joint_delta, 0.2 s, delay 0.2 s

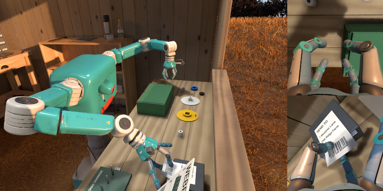R joints 75 104 -85 118 47 -37 -110, 521 -495 891, 75 -11 -65, -64 10 -76, 12, tips 0 -12 123, 96 0 108, 0 13 123, -96 0 109. L joints 92 64 -71 96 -79 94 -1, 496 265 929, 0 1 -100, 60 -80 -1, 47, tips 0 30 123, 31 0 123, 0 -30 123, -31 0 123. Torso joints 324. Base. Camera 540 -960 1401, -17 88 -45, 98 17 -5

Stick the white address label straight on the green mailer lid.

R503503502502507498494488t500508500i500500500m500491500r500500500 L500500500500500500500501t500500500i500500500m500500500r500500500 B500500500
